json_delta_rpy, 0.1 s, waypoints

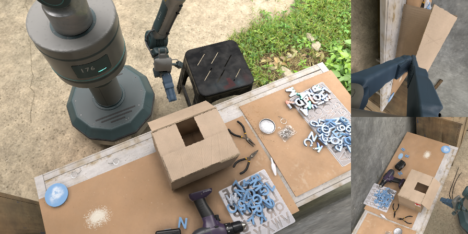R 397 249 111, 92 -12 -37, 36 -4 93, 0. Camera 863 62 1065, -37 16 -91, 40 92 0

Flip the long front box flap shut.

{"arm": {"position": {"x": 1.2, "y": -0.8, "z": -7.4}, "rotation": {"roll": 0.1, "pitch": -0.1, "yaw": 0.0}}}
